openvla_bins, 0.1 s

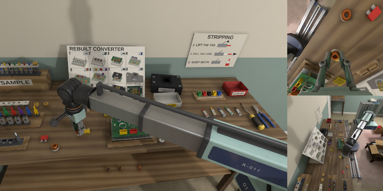R -290 152 854, -9 76 64, -79 -45 42, 25. Base. Camera 753, 9 -76 -64

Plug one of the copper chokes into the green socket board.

144 120 127 128 131 131 0 128 128 128
